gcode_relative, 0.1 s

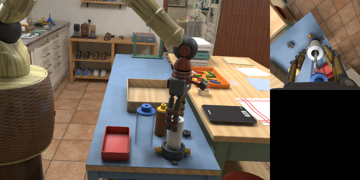R 646 -361 149, 0 0 -100, -74 -67 0, 72. Base. Camera 241 -1096 597, 28 88 -37, 96 -28 5

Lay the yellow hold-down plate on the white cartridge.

G91 G1 X-0.6 Y-0.6 Z4.8
